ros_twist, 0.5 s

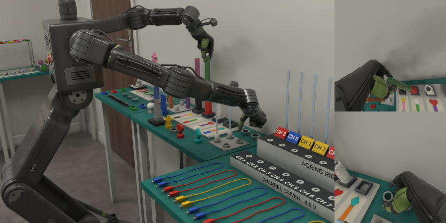R 643 -230 793, -10 55 -83, 99 17 -1, 28, tips 15 17 124, 15 76 125, 7 43 74, -10 40 66, -22 39 60. L 607 34 1032, 1 1 -100, -84 -54 -1, 9, tips 16 -30 124, 16 -64 125, 7 -45 63, -10 -42 56, -22 -42 51. Base. Camera -184 -1518 1352, 34 89 -31, 93 -37 -6

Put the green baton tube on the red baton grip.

right_twist: {linear: {x: 0.000, y: 0.000, z: 0.000}, angular: {x: 0.00, y: 0.00, z: 0.00}}
right_gripper: {position: 0.028}
right_thumb: {thumb_x: 0.000, thumb_y: 0.000, thumb_z: 0.000}
right_index: {index_x: 0.000, index_y: 0.000, index_z: 0.000}
right_middle: {middle_x: 0.000, middle_y: 0.000, middle_z: 0.000}
right_ring: {ring_x: 0.000, ring_y: 0.000, ring_z: 0.000}
right_little: {little_x: 0.000, little_y: 0.000, little_z: 0.000}
left_twist: {linear: {x: 0.002, y: -0.001, z: -0.011}, angular: {x: 0.00, y: 0.00, z: 0.00}}
left_gripper: {position: 0.000}
left_thumb: {thumb_x: 0.000, thumb_y: 0.000, thumb_z: 0.000}
left_index: {index_x: 0.000, index_y: 0.000, index_z: 0.000}
left_middle: {middle_x: 0.000, middle_y: 0.000, middle_z: 0.000}
left_ring: {ring_x: 0.000, ring_y: 0.000, ring_z: 0.000}
left_little: {little_x: 0.000, little_y: 0.000, little_z: 0.000}
cmd_vel: {linear: {x: 0.000, y: 0.000}, angular: {z: 0.000}}
